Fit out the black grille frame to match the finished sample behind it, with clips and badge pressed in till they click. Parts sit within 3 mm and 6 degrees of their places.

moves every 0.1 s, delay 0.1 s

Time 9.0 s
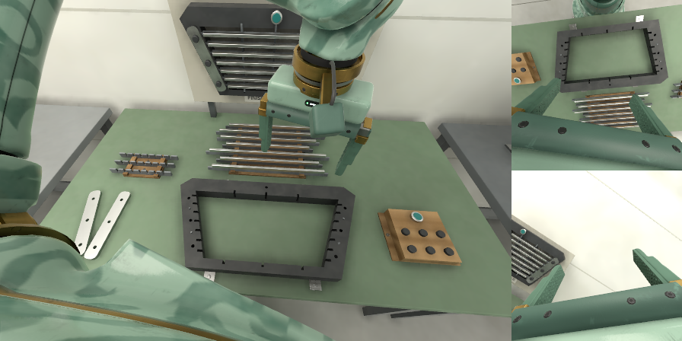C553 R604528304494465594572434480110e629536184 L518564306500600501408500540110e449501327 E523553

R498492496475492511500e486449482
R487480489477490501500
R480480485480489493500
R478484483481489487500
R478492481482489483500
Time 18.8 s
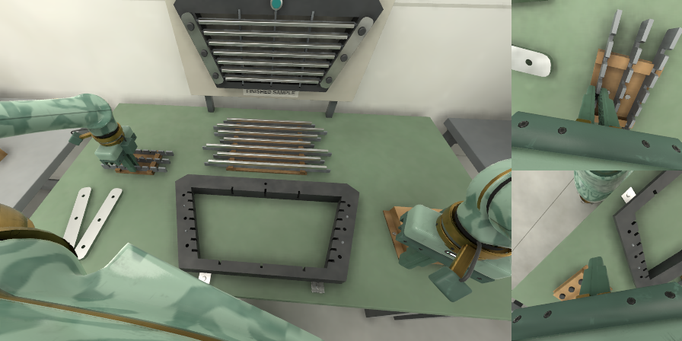C553 R567600277499600501417499556000e613499244 L404632356500600501508499600004e376544297 E523553

L500497499
L500487499
L502475499
L513470492
L524473485500501500500
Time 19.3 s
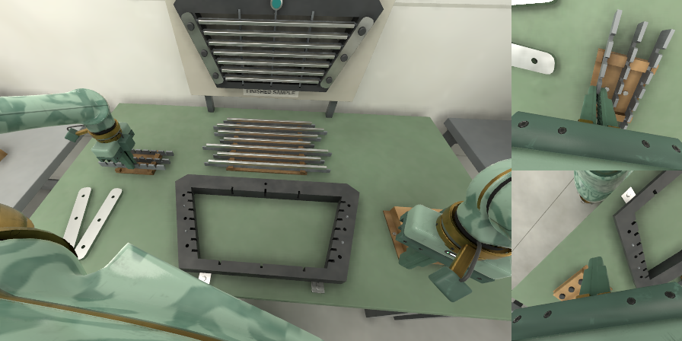C553 R567600277499600501417499556000e613499244 L404627356500600501508499600004e375542295 E523553

L525483484500507500500
L521492487499514500500
L522498487499518500500
L526499484500519500500
L529500482500519500500
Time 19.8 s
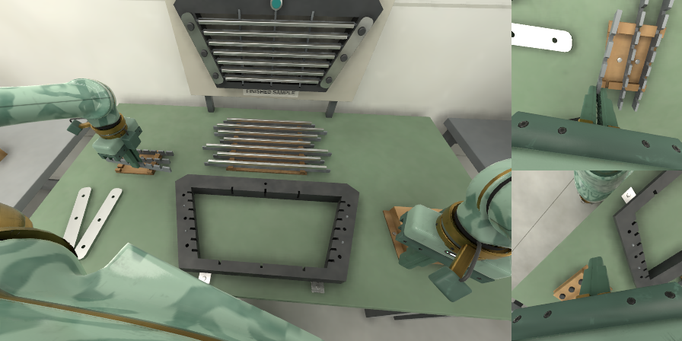C553 R567600277499600500417499556000e613499244 L416619349500600501524499597004e375539294 E523553

L529500482500519500500
L529500482499519499500
L529500482499519499500
L529500482500520500500
L530500482500520500500
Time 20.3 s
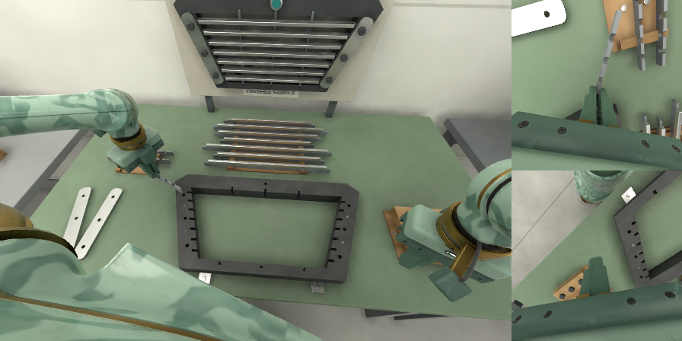C553 R567600277499600501417499556000e613499244 L431619339500600501556499583004e376542296 E523553

L529499483500519500500
L529499482500519500500
L529500482500519500500
L529500482499520500500
L529500482499520499500
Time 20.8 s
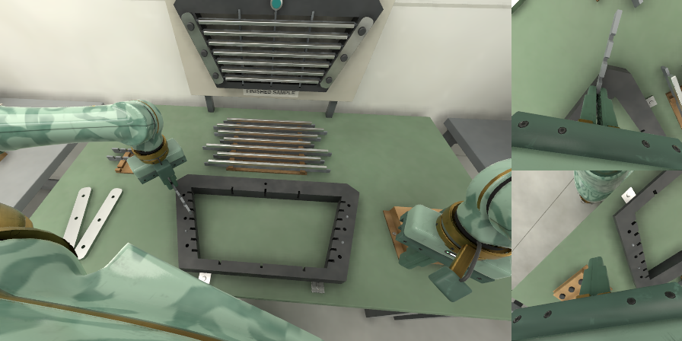C553 R567600277499600501417499556000e613499244 L446619330500600502581499559004e380549301 E523553

L529500483500519499500
L529500482500519500500
L529499482500519500500
L529499482500520500500
L529500483500520500500
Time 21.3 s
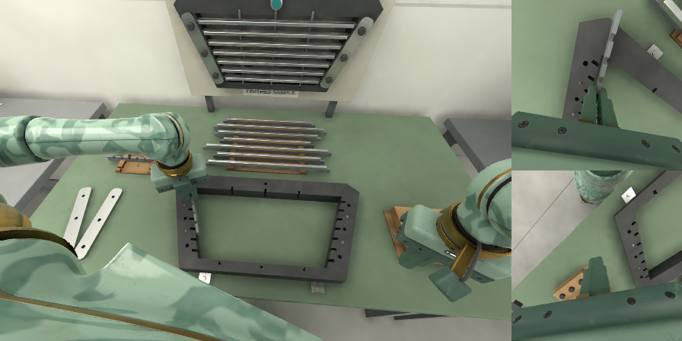C553 R567600277499600501417499556000e613499244 L461619321501600501596499527004e389559309 E523553

L525500485500519500500
L522500486500518500500
L522502486500513500500
L523505485500508500500
L522507487500503501500
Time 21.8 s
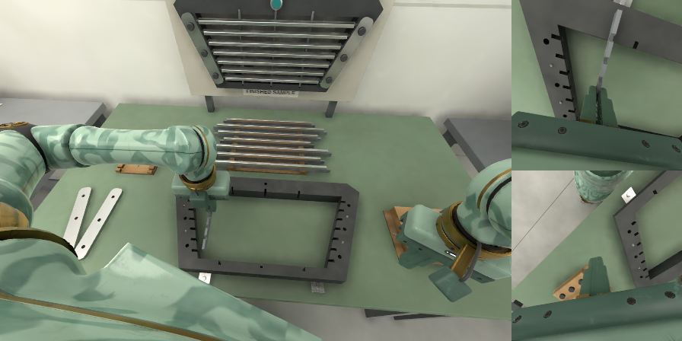C553 R567600277499600501417499556000e613499244 L474620313501600501600500495004e401568315 E523553

L519508488500501502500
L512505492
hold
hold
hold
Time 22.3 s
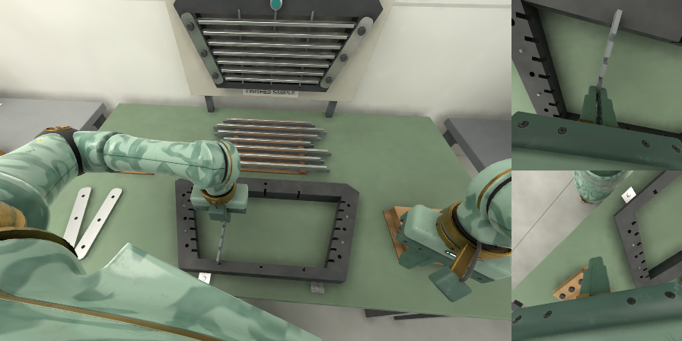C553 R567600277499600501417499556000e612499244 L481622308499600502600502492004e411573319 E523553

hold
hold
L501501500
L502503500500500498500
L502505499
L500504499
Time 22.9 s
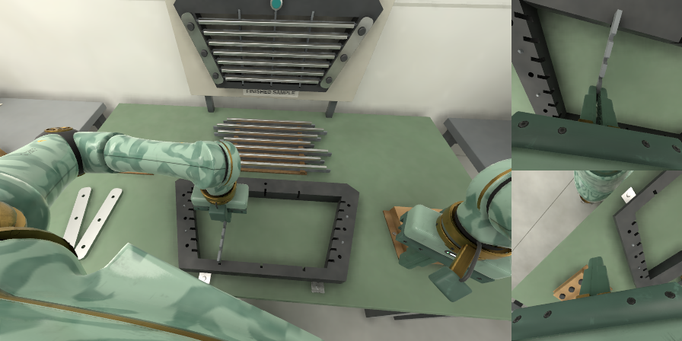C553 R567600277499600501417499556000e613499244 L482623308499600501600501492004e410574318 E523553

L499503499
L498502500
L499503500
L500505500
L500505499
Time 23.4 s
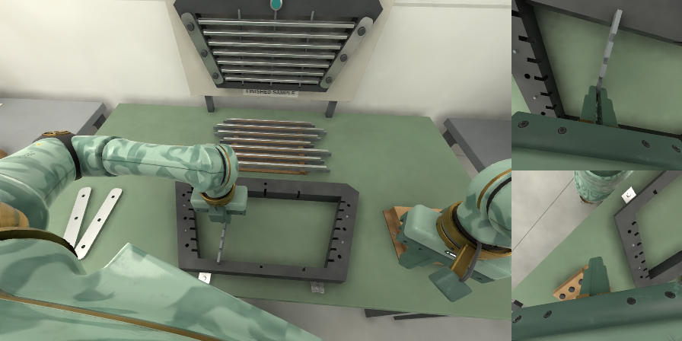C553 R567601277499600501417499556000e613499244 L482625308500600501600500492004e409575317 E523553

L500505499
L500505499
L500505500
L500505500
L500506500
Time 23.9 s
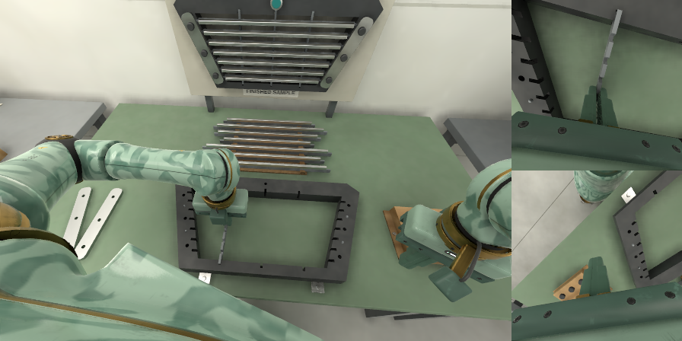C553 R567600277499600501417499556000e613499244 L482628308500600501600500492004e409576316 E523553

L500506500
L500505499
L500505500
L500505500
L500500500
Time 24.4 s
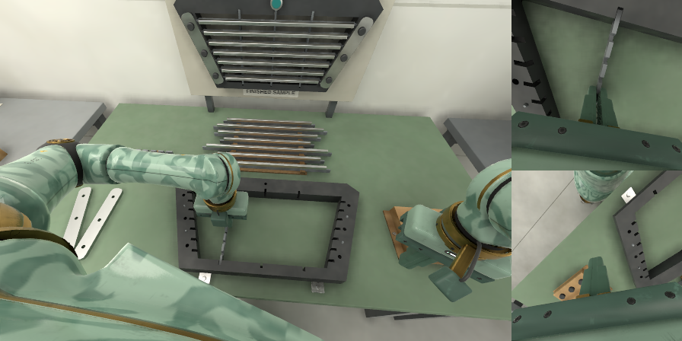C553 R567600277499600501417499556000e613499244 L482630308500600501600500492004e409577315 E523553

hold
hold
hold
hold
hold
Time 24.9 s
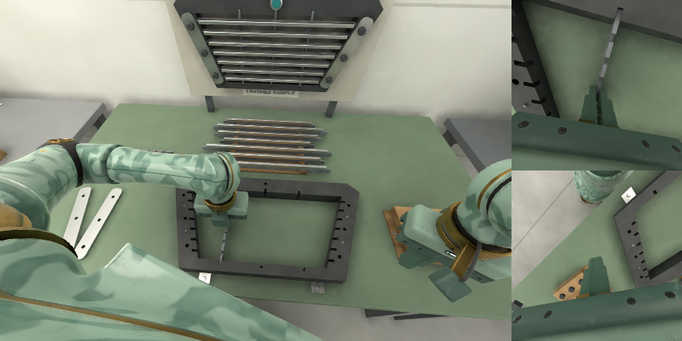C553 R567600277499600501417499556000e613499244 L482630308500600501600500492004e409577315 E523553

L500500500500500500510
hold
hold
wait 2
L500491500
L500479500
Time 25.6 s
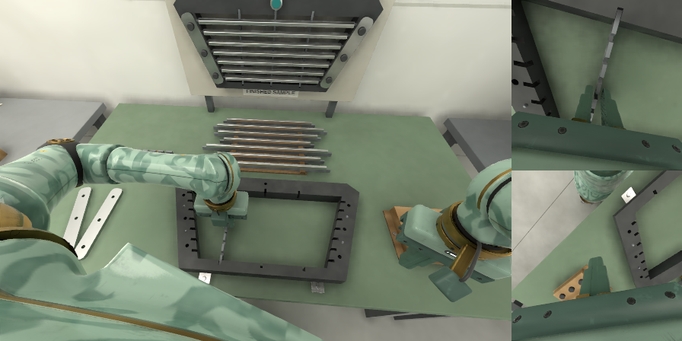C553 R567600277499600501417499556000e613499244 L482630308500600501600500492014e409577316 E523553

L496473503500499500500
L490475507500497501500
L485482510500492500500
L481492513500487500508
L476498516500483500500
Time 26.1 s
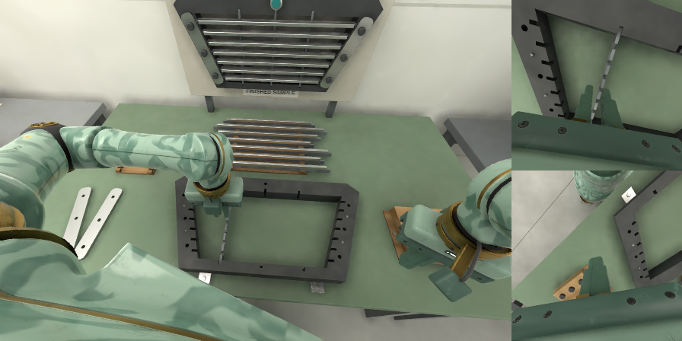C553 R567601277499600501417499556000e613499244 L477619311500600502600500500014e404568317 E523553

L472500520500482500500
L470500521500481500500
L469500522500481500500
L469500521500481500500
L469500522500482500500
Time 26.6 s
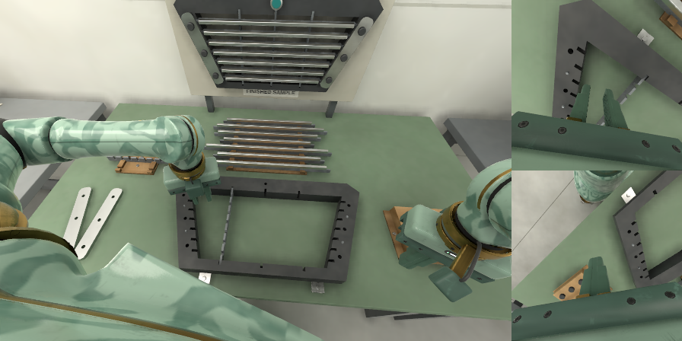C553 R567600277499600501417499556000e613499244 L465619321500600501596499530022e392561311 E523553

L469500521500482500500
L469499522500481500500
L470499521500481500500
L470499521500482500500
L469500522500482501500
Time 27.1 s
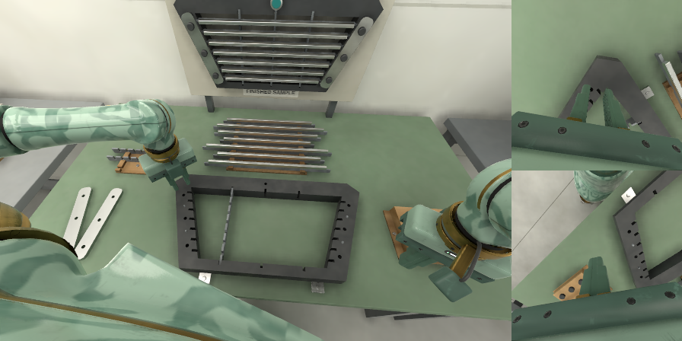C553 R567600277499600501417499556000e613499244 L449619333501600501580499560022e382552304 E523553

L469500522500481501500
L469500522500481500500
L470499521501482500500
L469499522501482500500
L469499521500481500500
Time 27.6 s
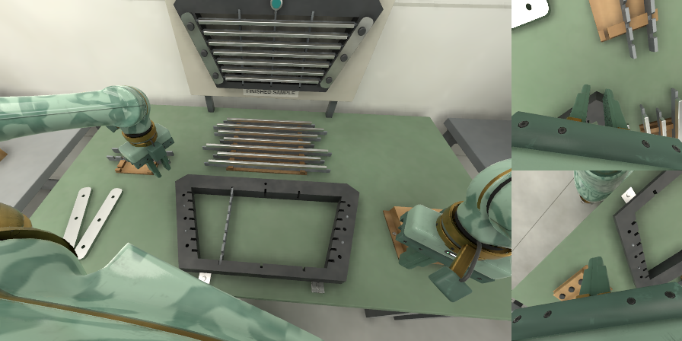C553 R567600277499600501417499556000e613499244 L433619344500600501556499583022e378546299 E523553

L470500521500481500500
L470500521500481500500
L471500521500482500500
L473499519500483500500
L476500517501485501500
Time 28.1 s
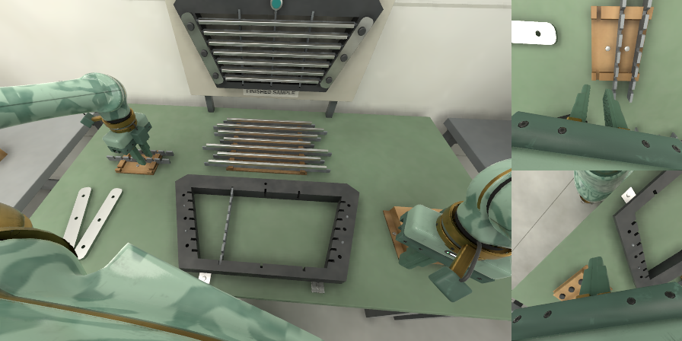C553 R567600277499600501417499556000e613499244 L416619357501600500523500597022e377544298 E523553

L479503515501487501500
L481507513499492501500
L482510512498497500500
L488509508498500500500
L494504503
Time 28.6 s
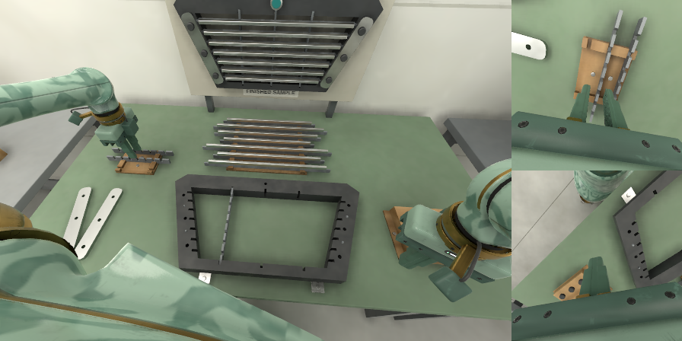C553 R567600277499600501417499556000e613499244 L406622364501600498507502600022e379547300 E523553

L499500500
hold
hold
L500505500501500500500
L500513501503500500500
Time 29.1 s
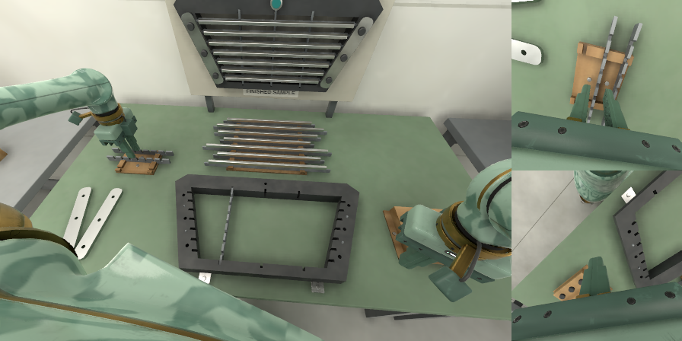C553 R567600277499600501417499556000e613499244 L405623364501600498508502600022e379547301 E523553

L500519500503500500500
L500520500
L499515500
L500507500
hold
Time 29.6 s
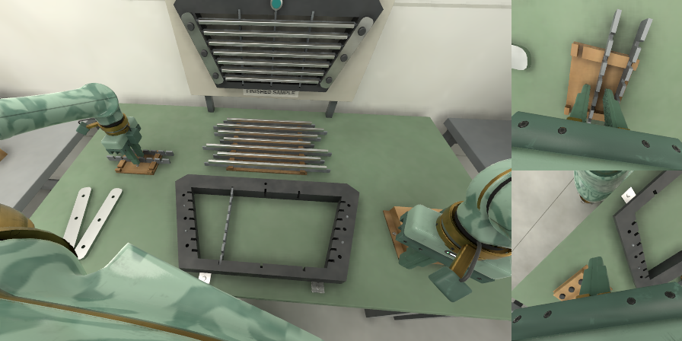C553 R567600277499600501417499556000e613499244 L405631365501600501508499600022e380550301 E523553

hold
L500499499500500500478
hold
hold
L500500500
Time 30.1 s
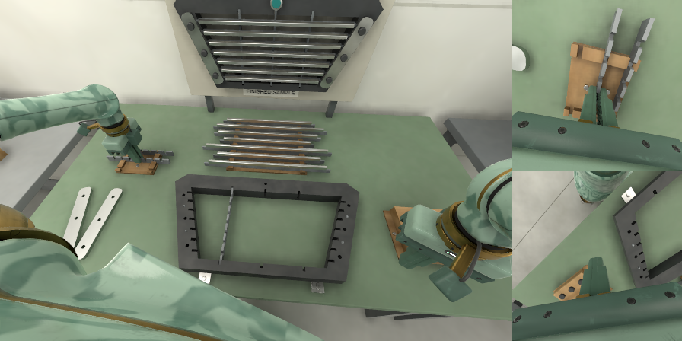C553 R567600277499600501417499556000e613499244 L405632365501600501508499600004e380550301 E523553

hold
L500491500
L500478500
L509471495
L522471488
L527479485500504500500
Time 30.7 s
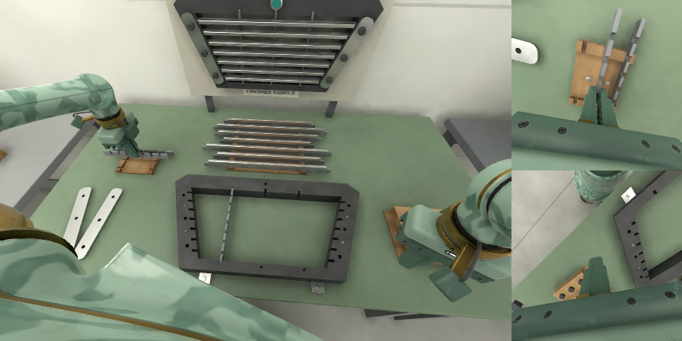C553 R567600277499600501417499556000e613499244 L408623363501600501508499600004e379547300 E523553

L524489486500510500500
L526497486499514500500
L531499484499517500500
L536499482500518499500
L538499480500518499500
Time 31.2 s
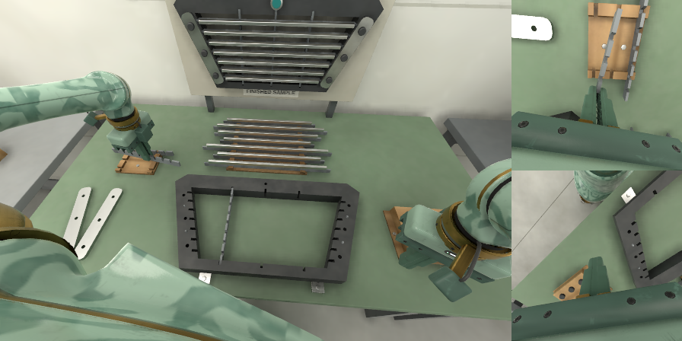C553 R567600277499600500417499556000e613499244 L422619355500600501529499596004e378545299 E523553

L538500479500518500500
L538500480500519500500
L537500481499519500500
L538500480499519500500
L538500480500518500500
